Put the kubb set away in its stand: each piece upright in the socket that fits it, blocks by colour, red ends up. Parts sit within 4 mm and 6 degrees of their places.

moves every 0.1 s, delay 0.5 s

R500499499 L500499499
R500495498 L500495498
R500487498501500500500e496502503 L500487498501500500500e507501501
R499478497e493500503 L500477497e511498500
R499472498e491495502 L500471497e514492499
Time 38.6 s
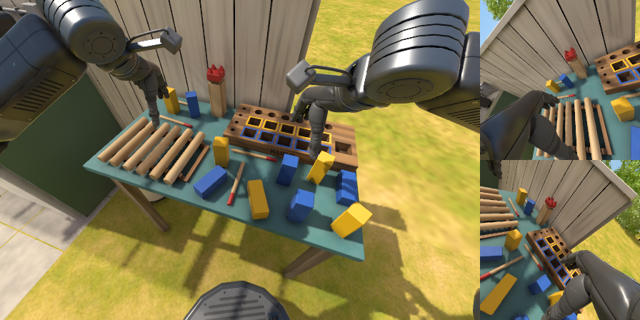C550 R536568323500600500490500600096t515488623i521606624m504606625r487607622l472604602e613543286 L450568347500600500510500400096t515512623i521394624m504394625r487393622l472396602e393554283 E494541

R500471498e491491501 L500470498e514488499
R500474499e493490499 L500474500e512487498
R500477500e493489499 L499478501e511486497
R499479501e493490499 L499480501e511488497
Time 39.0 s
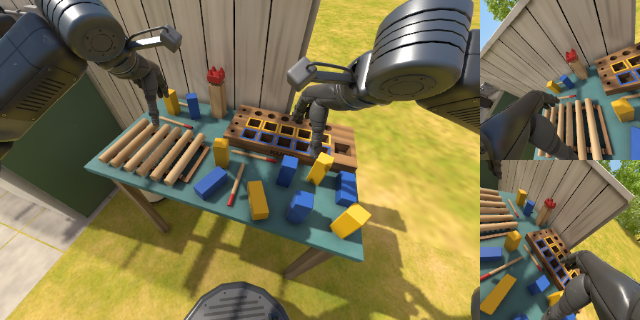C549 R536567325500600501490499600096t515488623i521606624m504606625r487607622l472604602e611547289 L450567349500600501510501400096t515512623i521394624m504394625r487393622l472396602e395557285 E494541

R499483500e494493498 L499484500e510491497
R499491500499500500500e494500499 L500492500e510498498
Re496505500 L500498500499500500500e507504500
hold
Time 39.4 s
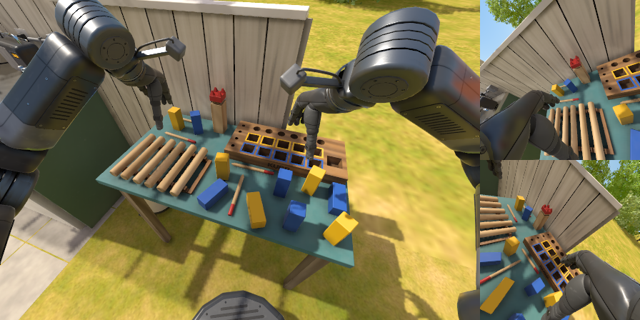C546 R535568331500600501490499600096t515488623i521606624m504606625r487607622l472604602e607555295 L450568355500600500510500400096t515512623i521394624m504394625r487393622l472396602e399564291 E494541

R500499500
hold
hold
B500500499
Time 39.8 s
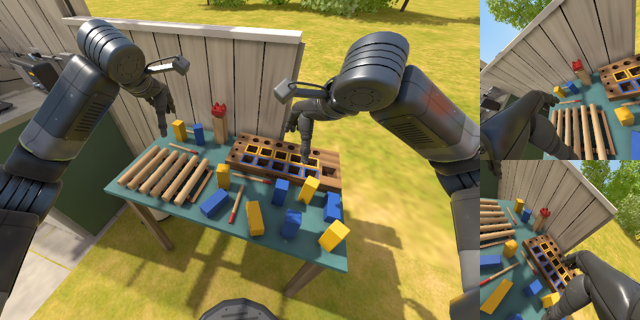C544 R534572335500600500490500600096t515488623i521606624m504606625r487607622l472604602e605562299 L449572360500600500510500400096t515512623i521394624m504394625r487393622l472396602e403570294 E494541

B501502493
B504505482
L499499499 B507508469
B510510457
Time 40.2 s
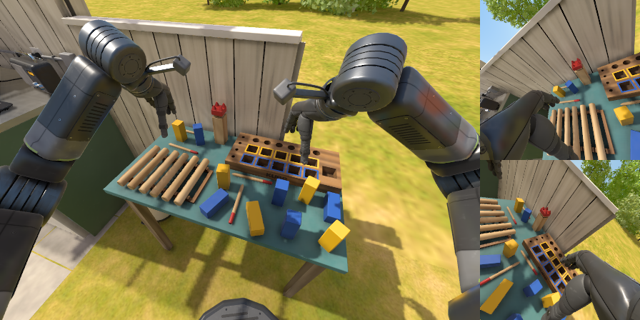C545 R534572335500600500490500600096t515488623i521606624m504606625r487607622l472604602e605562299 L449572359500600499510499400096t515512623i521394624m504394625r487393622l472396602e403570294 E494541

B512513446
B514515438
B516517431
B517518427
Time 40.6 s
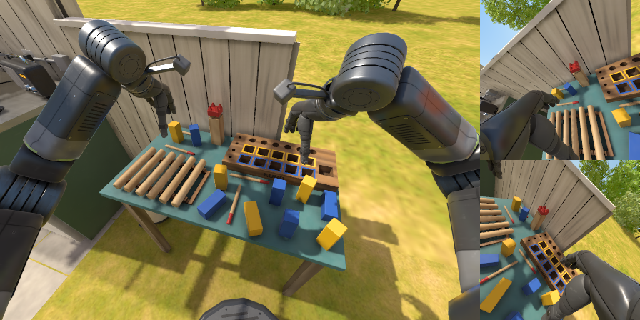C544 R534572336500600500490500600096t515488623i521606624m504606625r487607622l472604602e604562299 L449572359500600500510500400096t515512623i521394624m504394625r487393622l472396602e403570294 E494541

B518518423
B518518422
B518518423
B517517428
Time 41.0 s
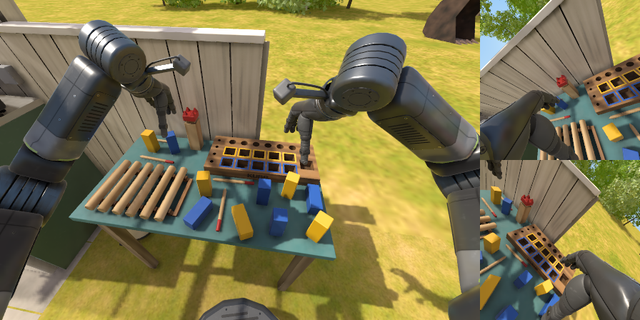C545 R534572335500600500490500600096t515488623i521606624m504606625r487607622l472604602e604562299 L449572359500600499510499400096t515512623i521394624m504394625r487393622l472396602e403570294 E494541

B516516433
B514514440
B511512450
B508510460
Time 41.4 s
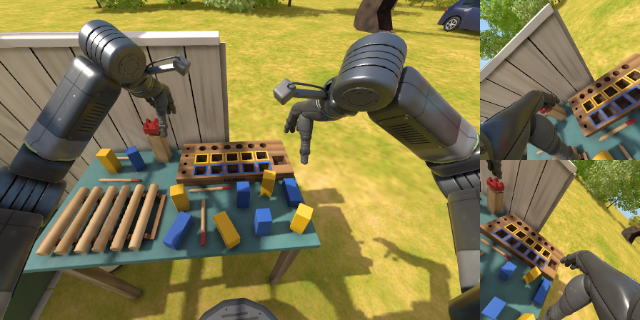C545 R534572335500600500490500600096t515488623i521606624m504606625r487607622l472604602e605562299 L449572359500600499510499400096t515512623i521394624m504394625r487393622l472396602e403570294 E494541

B506507472
B504504484
L500499499
hold
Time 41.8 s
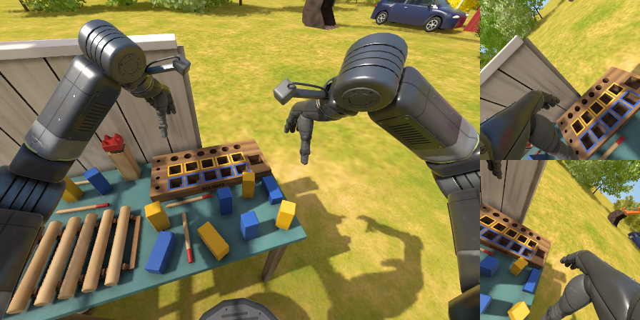C545 R535572335500600500490500600096t515488623i521606624m504606625r487607622l472604602e605562298 L449572359500600499510499400096t515512623i521394624m504394625r487393622l472396602e403570293 E494541

hold
hold
hold
E501500
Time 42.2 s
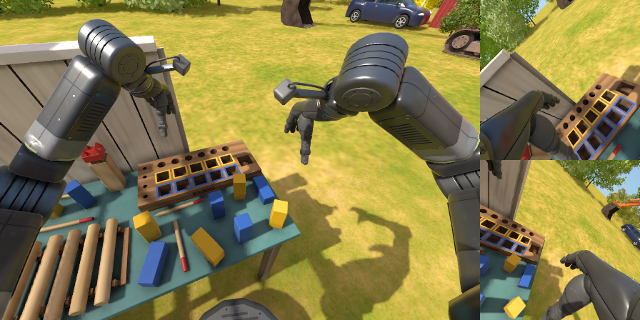C545 R535572335500600500490500600096t515488623i521606624m504606625r487607622l472604602e605562298 L449572359500600499510499400096t515512623i521394624m504394625r487393622l472396602e403570293 E494541

E516504
E545511
E579520
E605526
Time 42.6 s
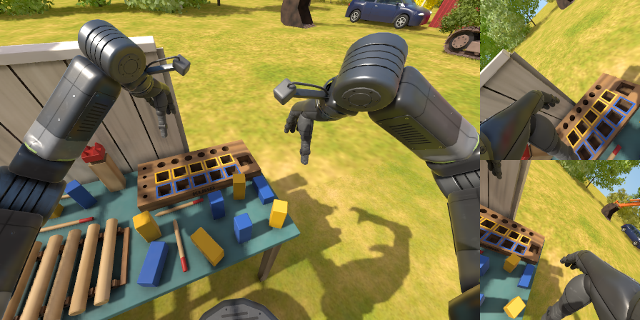C545 R534572335500600500490500600096t515488623i521606624m504606625r487607622l472604602e605562299 L449572359500600499510499400096t515512623i521394624m504394625r487393622l472396602e403570294 E494541

E613529
E600525
E569518
hold
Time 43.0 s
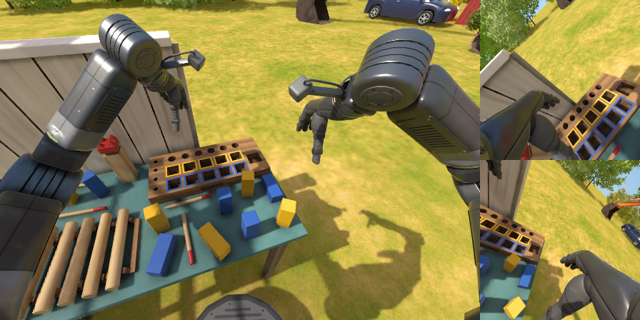C547 R550571329500600500505500600096t515488623i521606624m504606625r487607622l472604602e614561283 L469571365500600499495499400096t515512623i521394624m504394625r487393622l472396602e414569307 E503543

hold
hold
hold
hold
